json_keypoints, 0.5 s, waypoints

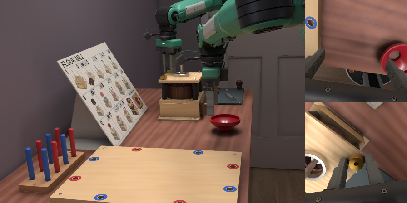R 632 -122 964, -1 0 -100, 74 -67 0, 32. L 428 249 925, 0 0 -100, -1 -100 0, 110. Base. Camera 317 1379 1253, 24 -93 -26, -97 -24 -6
{"right": {"points": [632.5, -121.1, 1083.8, 612.5, -104.1, 963.8, 651.2, -139.0, 963.8]}, "left": {"points": [428.7, 248.7, 1045.3, 427.5, 183.6, 925.3, 429.0, 313.6, 925.2]}, "base": [0.0, 0.0, 0.000]}

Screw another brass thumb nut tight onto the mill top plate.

{"right": {"points": [632.6, -121.9, 1083.9, 611.8, -105.9, 964.0, 652.4, -138.6, 963.9]}, "left": {"points": [428.6, 248.8, 1045.2, 427.4, 183.8, 925.2, 428.8, 313.8, 925.2]}, "base": [0.1, 0.0, 0.000]}
